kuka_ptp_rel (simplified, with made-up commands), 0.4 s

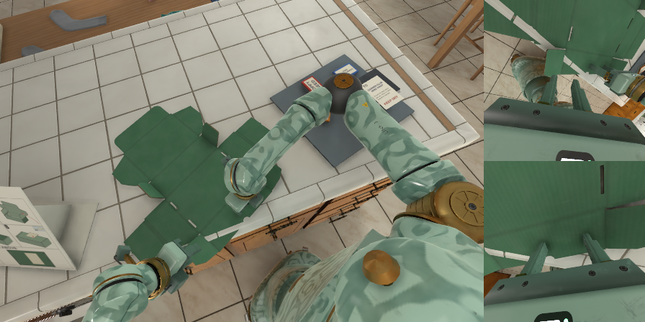R joints 96 25 -98 114 114 -99 117, 393 -62 935, 0 0 -100, 5 -100 0, 70. L joints 89 59 -79 130 121 -82 96, 379 139 1023, 3 -47 -88, 5 -88 47, 28. Torso joints 320. Base. Camera 236 65 1648, 33 -27 -91, -71 -71 -5

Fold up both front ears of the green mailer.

R: PTP_REL {A1 1.63, A2 -0.03, A3 0.32, A4 0.56, A5 1.86, A6 -0.46, A7 0.55}
L: PTP_REL {A1 -6.49, A2 10.15, A3 1.79, A4 -0.24, A5 1.17, A6 5.14, A7 -14.41}
L: GRIP(6.5)
